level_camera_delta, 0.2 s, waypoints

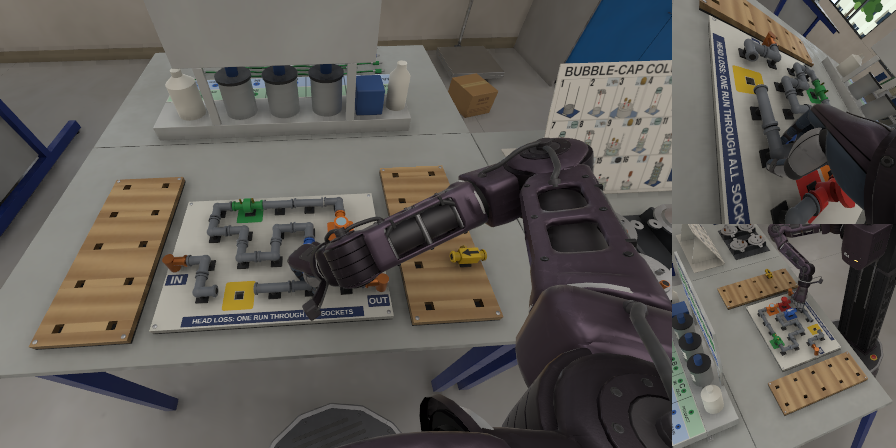R -54 529 263, 2 100 -1, -74 2 67, 15, tips 13 19 105, 13 55 106, 5 37 60, -9 34 53, -18 33 48. Base. Head -18 53. Camera 559, 0 79 61, 100 0 0

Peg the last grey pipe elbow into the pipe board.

R500496500500500500512t500490499i500513499m500500501r500500501l500500501 B500500500
